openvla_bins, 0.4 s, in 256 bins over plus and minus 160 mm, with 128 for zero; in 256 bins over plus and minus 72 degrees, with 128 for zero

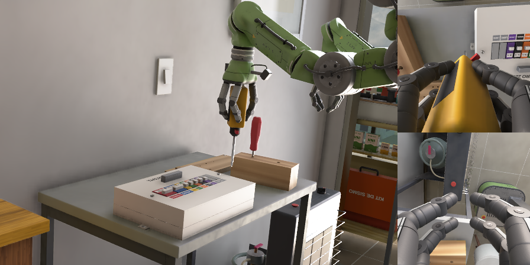R 428 -85 1818, -8 98 21, 89 16 -42, 14, tips 19 -15 146, 18 15 147, -18 15 147, -18 -16 147. L 101 -45 1432, -8 97 24, -65 13 -75, 19, tips 20 17 145, 18 -18 145, -18 -17 145, -18 18 145. Base. Camera 1313, 8 -98 -21

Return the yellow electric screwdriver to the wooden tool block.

127 128 129 128 128 128 29 128 128 128 128 128 128 128 128 128 128 128 128 178 127 179 126 151 133 8 128 128 128 128 128 128 128 128 128 128 128 128 128 128 128
